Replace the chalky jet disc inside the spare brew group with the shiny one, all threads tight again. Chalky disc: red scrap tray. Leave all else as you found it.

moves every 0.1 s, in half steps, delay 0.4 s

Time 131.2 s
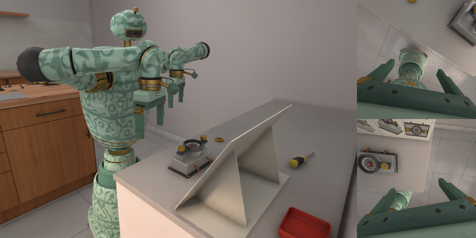C518 R479559408500600500459500409110e408511397 L500565504500600501459501409110e534503566

hold
R500506500e502514498 L500506500e494484499
R500522500e507542493 L500520500e488472499
R500540500500500502500e509564489 L500538500e485476496
R502548500e509568489 L502546498e485486494
R500546500e507570489 L500546500e487496491
R498536502e505570489 L498536502e489500495
R496520502e505558491 L496520502e486494497
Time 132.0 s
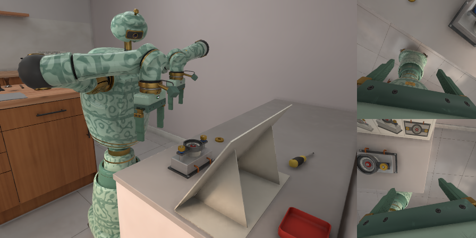C518 R479562408500600500459500409110e408515396 L500568504500600501459501409110e533500566

R496504502500500498500e502530496 Le486488499
hold
hold
hold
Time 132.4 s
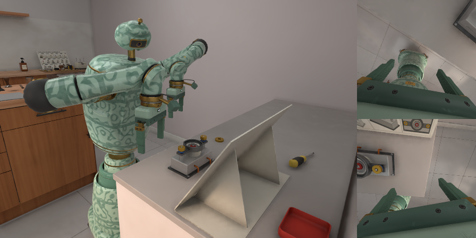C518 R479571408500600499459499409110e410530394 L500577504500600501459501409110e530499564

hold
L500490500
L498482502
L498480502
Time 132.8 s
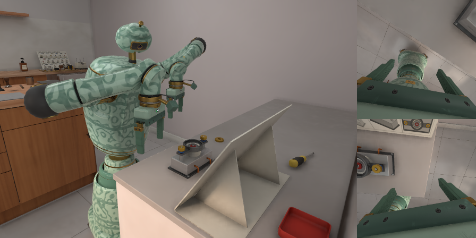C518 R479571408501600499459499409110e410534394 L499577504500600501459501409110e529497564

L500486500
L500492500
hold
hold
